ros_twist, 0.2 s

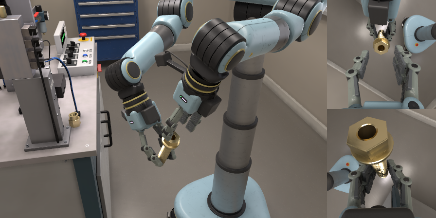R 574 -3 985, 5 53 -85, 96 -25 -11, 22. L 585 40 1101, -11 -38 -92, -98 19 4, 49. Camera 1023 301 1471, -70 -48 -53, -56 83 0

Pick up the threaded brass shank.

right_twist: {linear: {x: 0.000, y: 0.000, z: 0.000}, angular: {x: 0.00, y: 0.00, z: 0.00}}
right_gripper: {position: 0.000}
left_twist: {linear: {x: -0.006, y: -0.023, z: -0.060}, angular: {x: 0.00, y: 0.01, z: 0.00}}
left_gripper: {position: 0.045}
